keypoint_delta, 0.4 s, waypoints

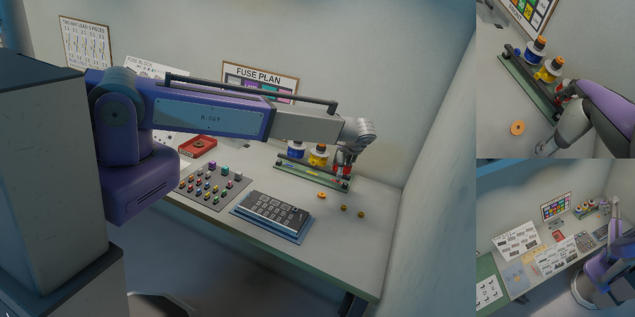R 410 544 935, -1 100 -1, 23 1 97, 92, tips 15 -6 122, 24 101 120, 6 101 123, -9 31 79, -18 32 70. Base. Camera 656, 5 49 87, 100 -10 0

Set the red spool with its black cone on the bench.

R564467574436500542562499460t500500499i500500500m500500500r500500499l500500501 B500500500
